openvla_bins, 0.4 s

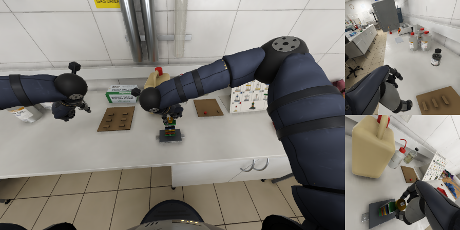R -12 20 545, 0 68 73, 59 -59 55, 16, tips 15 23 125, 15 65 126, 6 43 74, -10 40 66, -22 39 59. L -412 -14 506, -8 35 93, 98 -15 14, 39, tips 15 -9 124, 15 -84 125, 7 -44 74, -10 -40 66, -21 -39 60. Base. Camera 562, 0 -68 -73

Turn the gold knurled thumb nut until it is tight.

127 128 128 128 140 141 1 130 141 124 130 115 123 128 128 124 128 129 125 128 128 126 128 128 128 128 128 128 103 128 128 128 128 128 128 128 128 128 128 128 128 128 128 128 128 128 128
